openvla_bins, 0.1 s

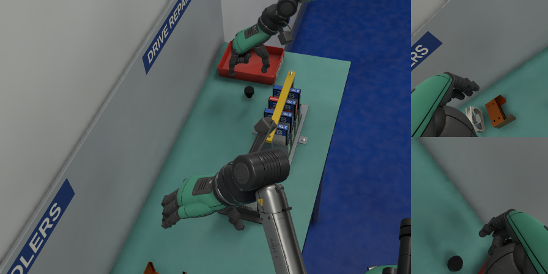R 114 -179 1382, 10 64 76, -99 8 6, 48, tips 15 4 124, 15 90 127, 6 44 75, -10 40 66, -21 39 59. L 1 139 898, 9 64 76, 94 19 -28, 96, tips 15 12 123, 21 -106 124, 4 -106 125, -13 -107 122, -28 -104 102. Camera 1044, -9 -64 -76

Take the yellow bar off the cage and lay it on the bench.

128 122 116 128 129 129 102 128 131 123 128 125 124 128 128 128 128 128 128 128 128 128 128 128 128 128 128 128 255 128 128 128 128 128 128 128 128 128 128 128 128 128 128 128
